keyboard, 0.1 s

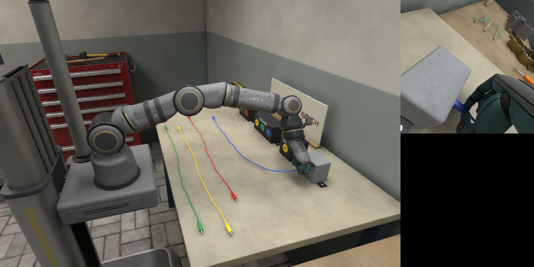R 306 502 652, 6 98 17, 16 16 -98, 0, tips 12 32 90, 16 45 92, 5 37 53. Base. Camera 535, -2 47 88, 100 3 0

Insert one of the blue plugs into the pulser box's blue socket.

> a1 r2 z7 thumb -1 -5 2 index -1 5 1 middle 0 -2 2
